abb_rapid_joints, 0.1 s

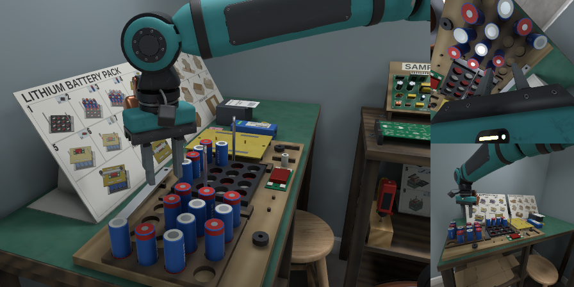R joints -27 2 99 0 79 61, 608 278 943, 0 -1 -100, 56 83 -1, 40. Camera 289 711 1217, 42 -83 -38, -90 -45 -1
MoveAbsJ [-27.1,1.9,99.5,-0.5,78.5,61.1], vmax, fine, tool0;
g_MoveTo 40.1;

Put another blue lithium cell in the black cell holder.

MoveAbsJ [-32.5,3.8,97.7,0.2,78.3,68.9], vmax, fine, tool0;
